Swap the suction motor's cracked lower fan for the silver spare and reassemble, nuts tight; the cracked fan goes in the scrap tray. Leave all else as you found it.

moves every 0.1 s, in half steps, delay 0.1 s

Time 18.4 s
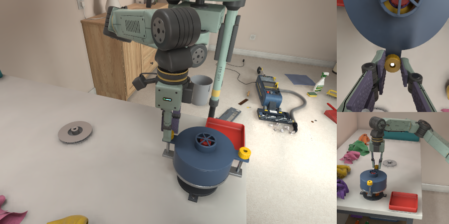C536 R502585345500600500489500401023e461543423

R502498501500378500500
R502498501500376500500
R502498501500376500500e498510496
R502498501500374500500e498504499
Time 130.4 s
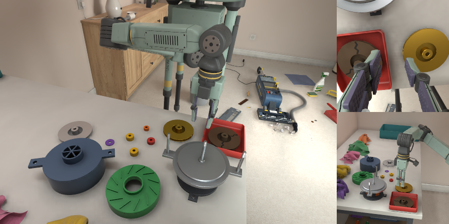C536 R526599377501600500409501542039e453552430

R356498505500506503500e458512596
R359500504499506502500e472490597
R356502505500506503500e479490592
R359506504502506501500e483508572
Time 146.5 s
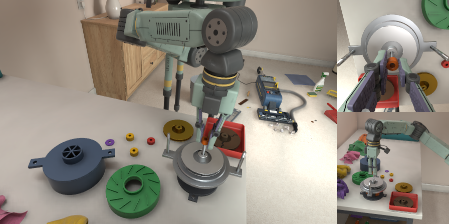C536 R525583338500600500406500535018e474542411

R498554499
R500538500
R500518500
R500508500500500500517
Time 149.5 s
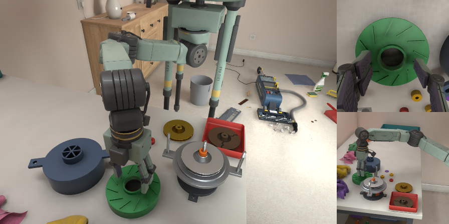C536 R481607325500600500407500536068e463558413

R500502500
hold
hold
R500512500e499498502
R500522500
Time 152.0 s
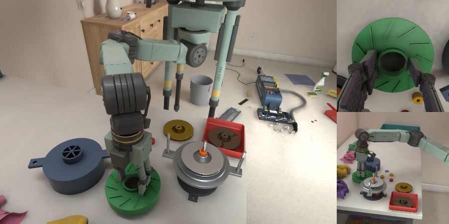C536 R481607325500600500407500536050e463558413

R518374506
R533366510
R551368516
R570376520
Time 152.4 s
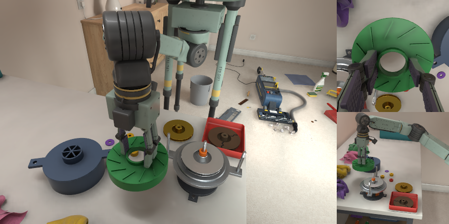C536 R486581327500600500407500536050e469547412

R592396527
R609422532
R619464535
R620502533
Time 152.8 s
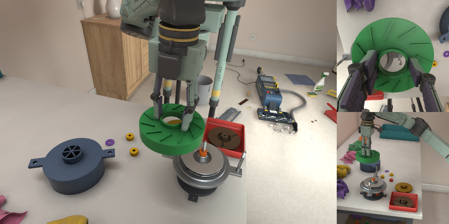C536 R506561333499600500407500536050e478535412

R598546529
R566576519e484522498
R531596508e474532501
R510598503
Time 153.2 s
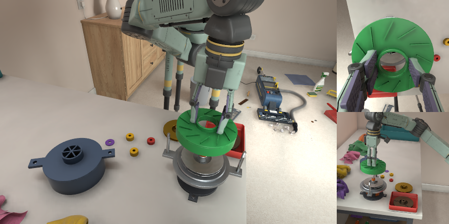C536 R524571338499600500407499535050e478536411

R500586500
R498564499
R498544499
R500526500
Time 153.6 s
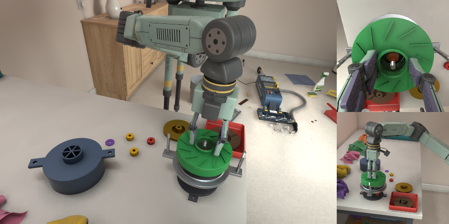C536 R525588338500600500407500536050e474543410

R499512502
hold
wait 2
R500500500
R501502498
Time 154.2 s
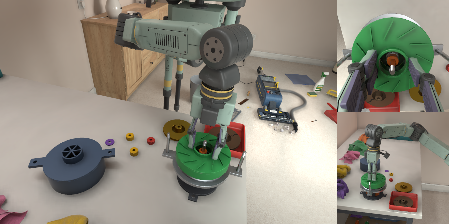C536 R525590338500600500407500536050e473545410

R501506498
R500508500
R499510502
R500512500
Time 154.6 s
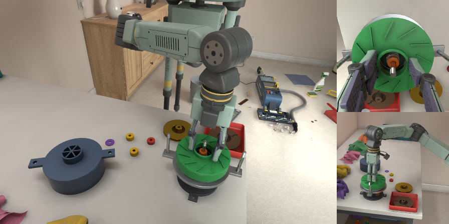C536 R525592338500600500407500536050e472545410

R500512500
R500508500
R500504500500500500518
hold
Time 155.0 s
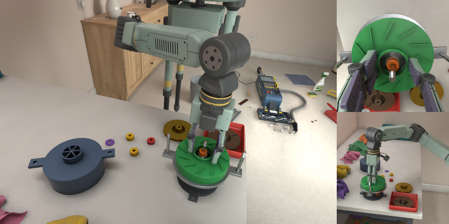C536 R525594338500600500407500536050e472546410

hold
hold
hold
hold
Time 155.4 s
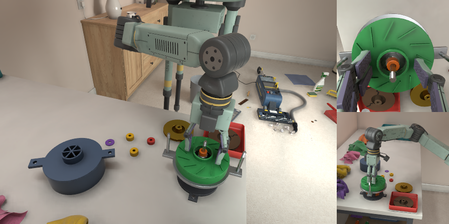C536 R525594338500600500407500536069e472546410

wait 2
R500486500
R500468500
R502444501
R500432503500500500470
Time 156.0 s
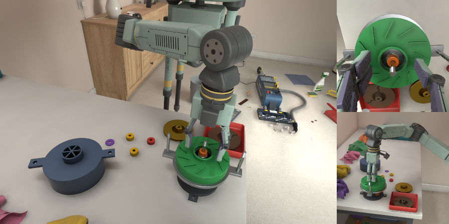C536 R525589338500600500407500536069e473545410

R495432516
R491450536
R483484565
R477520590e439494567
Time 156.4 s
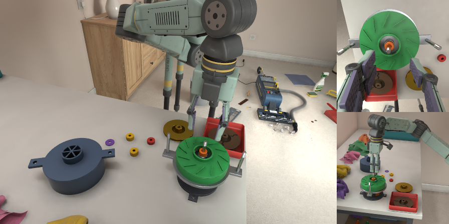C536 R524577343500600500407500536051e473539413

R473548605
R474566608
R474580608
R476584602
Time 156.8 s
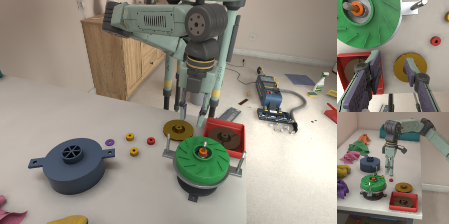C536 R518588365500600499407500536039e459540429

R480582590
R482574574
R487566558
R491554538
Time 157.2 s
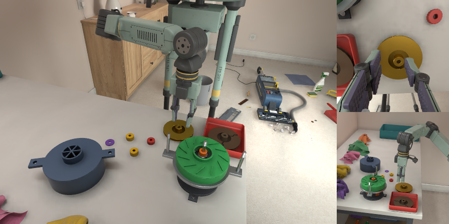C536 R514604383500600499407500536039e449548443

R495538524e491512518
R499524512
R499512504
hold
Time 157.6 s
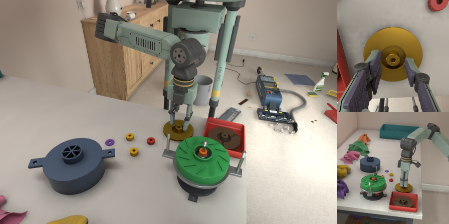C536 R513611387500600500407500536039e446551447

hold
hold
R500512500
R500524500
R500522500
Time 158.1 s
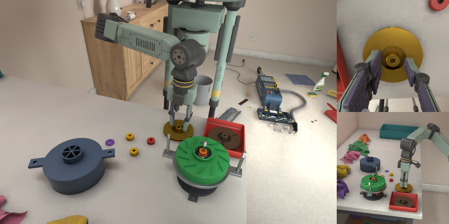C536 R513612387500600500407500536039e446552447

hold
hold
R500498500500500500477
hold
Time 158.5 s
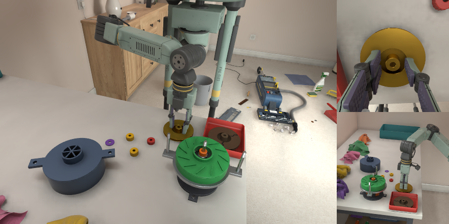C536 R513615387500600500407500536039e445553447

hold
hold
hold
hold
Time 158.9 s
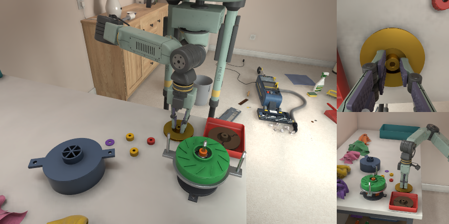C536 R513615387500600500407500536022e445553447

hold
R500500500500500500492
hold
hold
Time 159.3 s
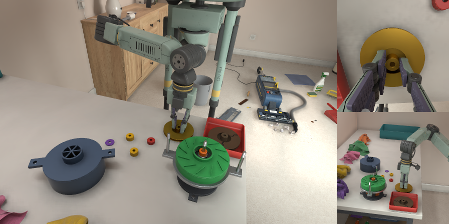C536 R513615387500600500407500536021e445553447

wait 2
R500496500
R500484500
R502456497
R503426490
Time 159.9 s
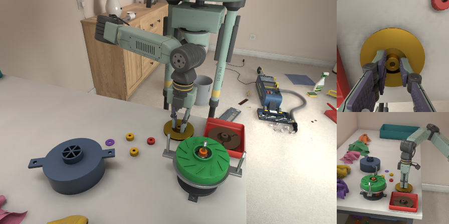C536 R513614387500600500407500536021e446553447

R506398472
R512386451
R518392426
R523408407e556452429
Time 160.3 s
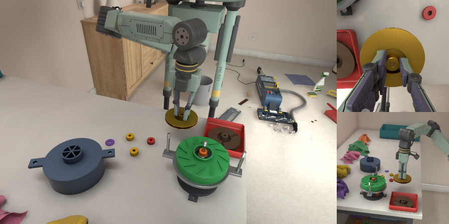C536 R514594381500600500407500536021e450545444

R527426388e565460417
R529444379e569474412
R528466383497500500500
R524482395
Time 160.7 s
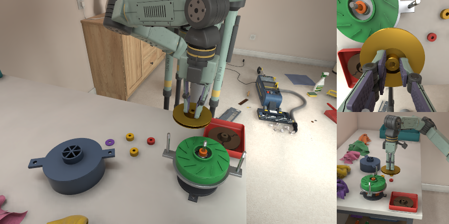C536 R520578360500600501407500535021e463537427

R519496414
R515504431
R509512454
R505514474
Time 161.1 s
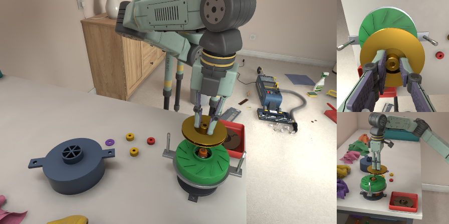C536 R524576342500600501406500535021e474538413

R501510488
R501504496
hold
hold
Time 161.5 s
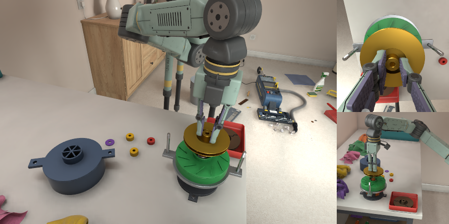C536 R525578338500600500407500536021e476539411

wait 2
R499504502
R499506502
R498510499
R500510500
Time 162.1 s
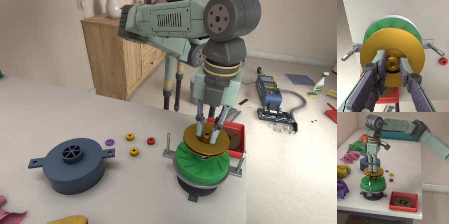C536 R525578338500600500407500535021e475539411

R500510500
hold
hold
hold
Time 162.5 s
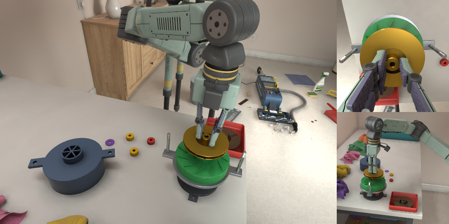C536 R525580338500600500406500535021e475540411

R500520500
R500538500
R500540500
R500526500
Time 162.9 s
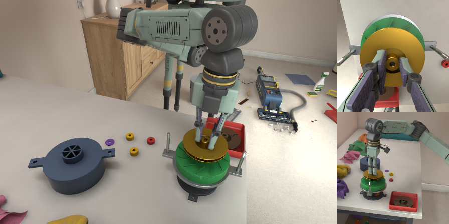C536 R525584338500600500407500536021e474542411

R500512500
R500504500500500500518
hold
hold
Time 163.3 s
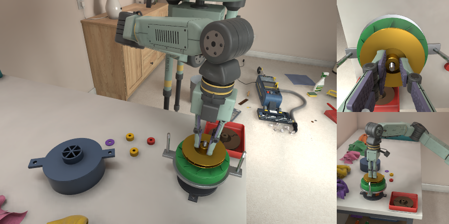C536 R525588338500600500407500536022e473543411

hold
hold
hold
hold
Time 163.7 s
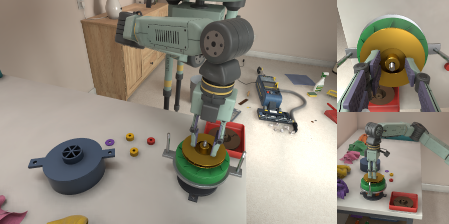C536 R525588338500600500407500536040e473543411

hold
R500474500
R496450502500500500506
R480438510
R454444521
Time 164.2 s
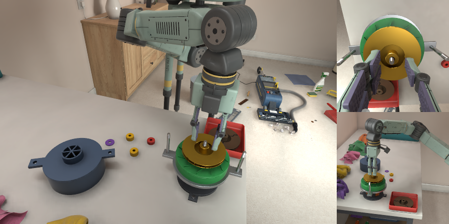C536 R524581339500600500406500535040e474541411

R418466536e458484553
R390494550e435496573
R378518556
R372534557
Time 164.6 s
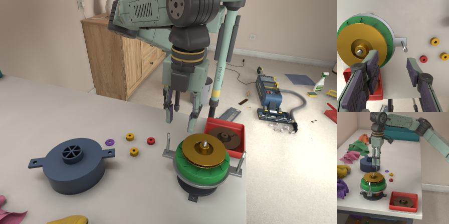C536 R506576347500600499407500536046e466538421

R375546556
R378554556
R385560553
R386568552
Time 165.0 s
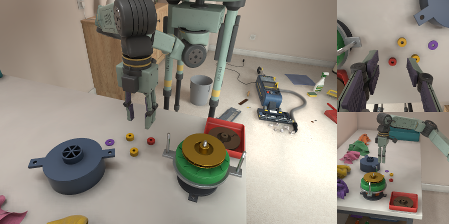C536 R480586358500600499407501536046e451545439

R397576547e464542571
R408584543e470544563
R433582529e478542546
R456578519
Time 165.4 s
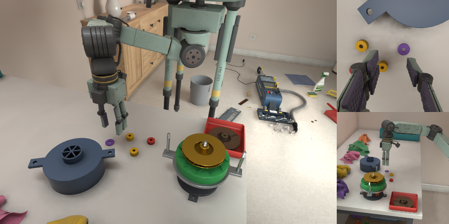C536 R459602368500600500407501536046e443555454

R478562509
R495546504
R500530500
R500518500
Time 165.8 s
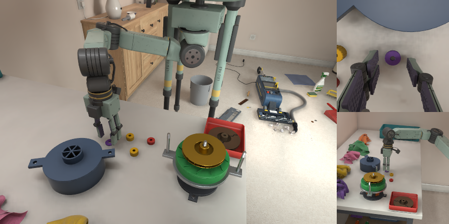C536 R455614370500600500406500535046e440562458

R500508500
hold
hold
R500508500
R500516500
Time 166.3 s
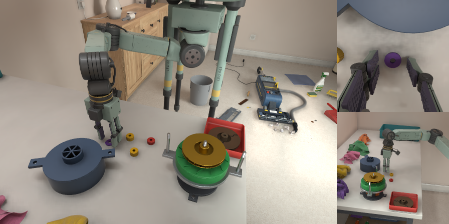C536 R455616370500600500407500536046e440563459

R500516500
hold
hold
R500498500500500500479
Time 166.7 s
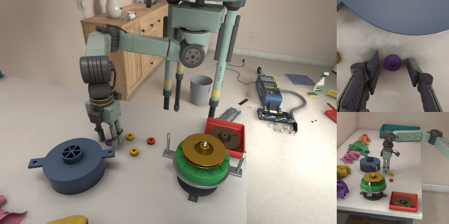C536 R455618370500600500407500536046e440564459

hold
hold
hold
hold
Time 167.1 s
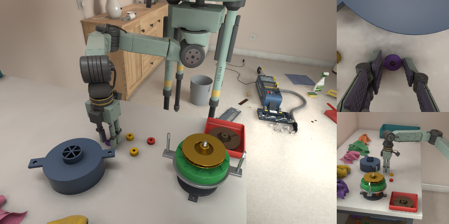C536 R455618370500600500407500536031e440564459

hold
hold
R500500500500500500494
hold
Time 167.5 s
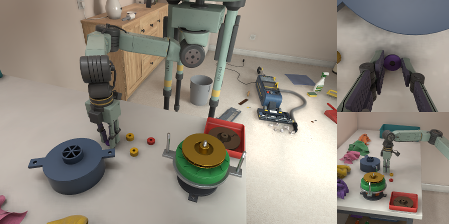C536 R455618370500600500407500536028e440564459

hold
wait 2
R500496500
R503484500
R511454496
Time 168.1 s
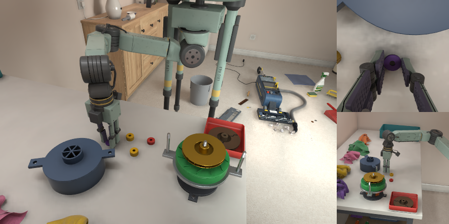C536 R455618370500600500407500536027e440564459

R524422488
R551402476
R580398463
R599408455
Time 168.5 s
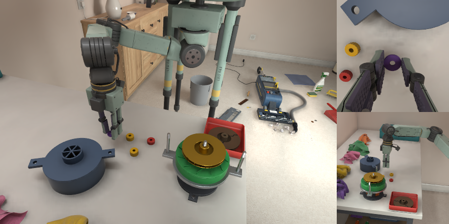C536 R461603367500600500407500536027e442557455

R608420449
R617432448
R625440444
R626450442
